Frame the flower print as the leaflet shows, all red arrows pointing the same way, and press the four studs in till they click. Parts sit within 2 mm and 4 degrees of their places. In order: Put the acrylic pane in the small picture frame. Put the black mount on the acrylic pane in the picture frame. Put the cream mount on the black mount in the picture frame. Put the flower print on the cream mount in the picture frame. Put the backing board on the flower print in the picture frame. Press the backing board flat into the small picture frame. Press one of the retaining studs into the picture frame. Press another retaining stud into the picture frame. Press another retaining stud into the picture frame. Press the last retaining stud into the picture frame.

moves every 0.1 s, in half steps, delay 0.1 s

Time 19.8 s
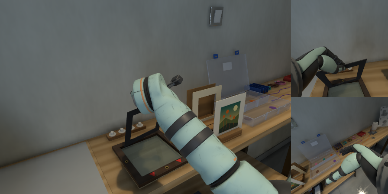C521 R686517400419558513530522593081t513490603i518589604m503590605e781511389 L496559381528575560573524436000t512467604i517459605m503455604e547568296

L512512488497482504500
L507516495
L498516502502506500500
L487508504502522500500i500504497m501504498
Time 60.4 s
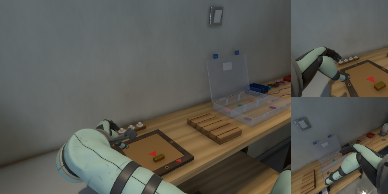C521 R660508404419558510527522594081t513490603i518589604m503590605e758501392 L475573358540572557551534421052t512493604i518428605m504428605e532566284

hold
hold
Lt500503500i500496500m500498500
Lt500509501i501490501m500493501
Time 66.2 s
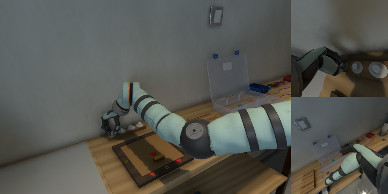C521 R661508404419558510527522594081t513490603i518589604m503590605e758501392 L459597404499600500596501473005t513469604i520451605m505452604e525561337

L500492498
L500484498
L502476498
L507470497
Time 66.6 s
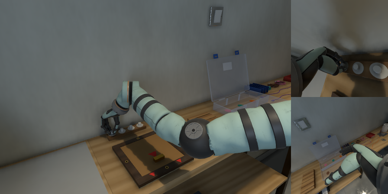C521 R660508404419558510527522594081t513490603i518589604m503590605e758501392 L459595404500600500596500473005t513469604i521451605m505453605e525561337

L520468491500502502500
L535468484500508500500
L555478477500518500500
L570486474500526500500
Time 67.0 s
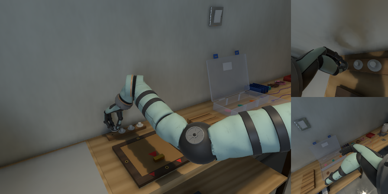C521 R661508404419558510527522594081t513490603i518589604m503590605e758501392 L464590402499600500595501469005t513469604i521451605m505453605e524561333

L572494474498532498500
L565498475498534498500
L555500477500526498500
L544500481500518498500
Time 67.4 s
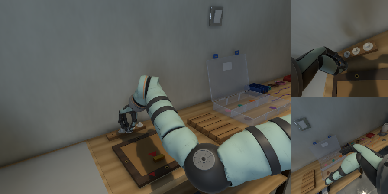C521 R660508404419558510527522594081t513490603i518589604m503590605e758501392 L478589397498600500586501448005t513469604i521451605m505453605e524565319

L526500488
hold
L503496496
hold
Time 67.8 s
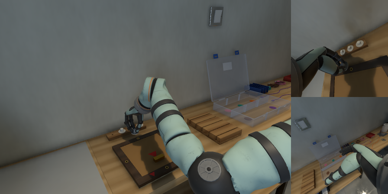C521 R661508404419558510527522594081t513490603i518589604m503590605e758501392 L483589395499600500583501444005t513469604i521451605m505453605e525567313

L502498498
L509506497
L514512498
L513514498
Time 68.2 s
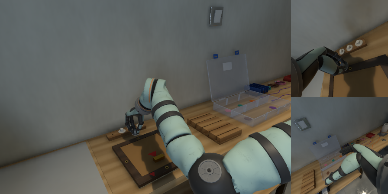C521 R660508404419558510527522594081t513490603i518589604m503590605e758501392 L483590395499600500583501444005t513469604i521451605m505453605e525567313

L509512497
L507506497
hold
hold
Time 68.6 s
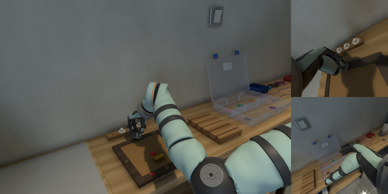C521 R660508404419558510527522594081t513490603i518589604m503590605e758501392 L485594395499600500583501444005t513469604i521451605m505453605e526569312

hold
L502498500t500492498i498506498
L502502500
L502506500
L502508498
L502504498t501495498i499504499m501502499
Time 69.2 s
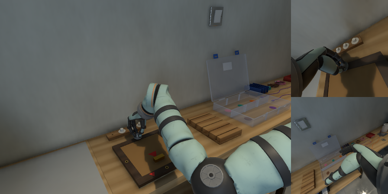C521 R660508404419558510527522594081t513490603i518589604m503590605e758501392 L485595395499600500583501444005t512469604i520451605m505453605e526569312

hold
hold
Lm500502499
hold
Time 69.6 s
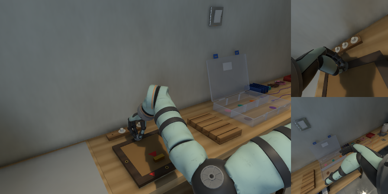C521 R660508404419558510527522594081t513490603i518589604m503590605e758501392 L485596395499600500583501444006t512470604i520451605m506452605e527570312

L502500498
L502506498
L500514498
L500520498t501492498i499505498
L500524498t502491498m500503499
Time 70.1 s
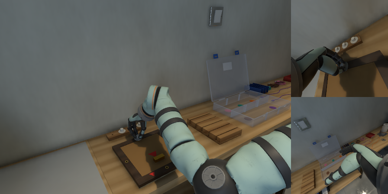C521 R661508404419557510527522594081t513490603i518589604m503590605e758501392 L485596395499600501583501444006t512470604i520451605m505452605e527570312

L500526498t502490497
hold
L500524500
L500514500
